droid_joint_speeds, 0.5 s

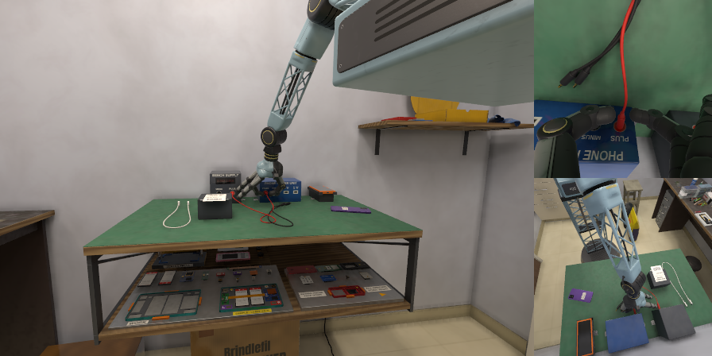R joints 5 68 10 80 -37 16 -49, 911 15 862, 33 -2 -94, 16 99 3, 20, tips 0 -23 158, 30 125 157, 0 20 160, -30 125 157. Torso joints 695. Camera -81 423 1076, 92 -38 -12, -38 -92 1

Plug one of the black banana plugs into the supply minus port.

[-0.02, -0.23, -0.05, 0.35, -0.02, -0.17, 0.05, 0.87, 0.000, 0.000, 0.000, 0.000, 0.000, 0.000, 0.000, 0.000, 0.000, 0.000, 0.000, 0.000, 0.000]
